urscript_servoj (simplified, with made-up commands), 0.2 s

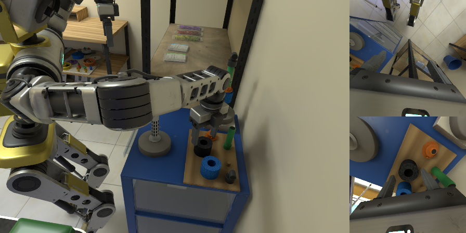R joints 118 46 -125 85 -70 78 -73, 502 -298 75, 0 0 -100, 97 23 0, 68. L joints 143 38 -98 118 -41 94 -102, 271 111 269, 0 0 -100, 0 100 0, 110. Torso joints 373. Base. Camera 208 -746 558, 30 73 -61, 94 -34 6
right: servoj([2.0524, 0.8087, -2.1860, 1.4801, -1.2132, 1.3598, -1.2760])
right: rq_move(98)
left: servoj([2.5032, 0.6582, -1.7091, 2.0516, -0.7206, 1.6349, -1.7732])
left: rq_move(0)
set_torso([0.373])
set_base([0.000, 0.000, 0.0000])

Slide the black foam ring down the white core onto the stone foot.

right: servoj([2.0461, 0.8072, -2.1854, 1.4710, -1.2132, 1.3534, -1.2757])
